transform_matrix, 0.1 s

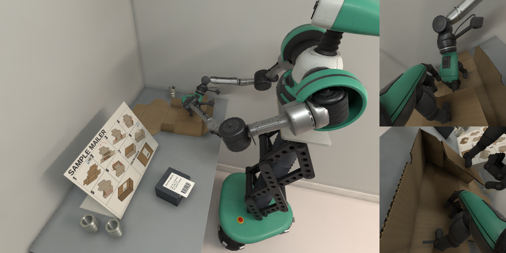R 487 -196 4, 8 -1 -100, 36 93 2, 34, tips 14 13 110, 15 81 112, 6 44 74, -10 40 66, -22 39 60. L 497 -125 106, 8 -28 -96, -27 92 -29, 34, tips 14 -14 111, 15 -82 113, 6 -43 74, -10 -40 66, -22 -39 60. Base. Camera 317 809 878, 14 -71 -69, -98 -21 2
right matrix: -0.930 0.358 0.080 0.487 0.358 0.933 -0.009 -0.196 -0.078 0.020 -0.997 0.004; gripper: 0.034; thumb: 0.014 0.013 0.110; index: 0.015 0.081 0.112; middle: 0.006 0.044 0.074; ring: -0.010 0.040 0.066; little: -0.022 0.039 0.060
left matrix: -0.960 -0.267 0.082 0.497 -0.280 0.918 -0.281 -0.125 -0.001 -0.293 -0.956 0.106; gripper: 0.034; thumb: 0.014 -0.014 0.111; index: 0.015 -0.082 0.113; middle: 0.006 -0.043 0.074; ring: -0.010 -0.040 0.066; little: -0.022 -0.039 0.060
base: 0.000 0.000 0.000

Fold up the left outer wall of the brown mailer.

right matrix: -0.931 0.361 0.058 0.486 0.359 0.932 -0.036 -0.197 -0.067 -0.013 -0.998 -0.015; gripper: 0.042; thumb: 0.015 0.012 0.112; index: 0.013 0.094 0.116; little: -0.021 0.039 0.060
left matrix: -0.956 -0.280 0.085 0.500 -0.292 0.910 -0.295 -0.123 0.005 -0.307 -0.952 0.120; gripper: 0.025; thumb: 0.017 -0.020 0.108; index: 0.016 -0.077 0.110; middle: 0.006 -0.043 0.075; ring: -0.010 -0.040 0.067
base: 0.000 0.000 -0.001
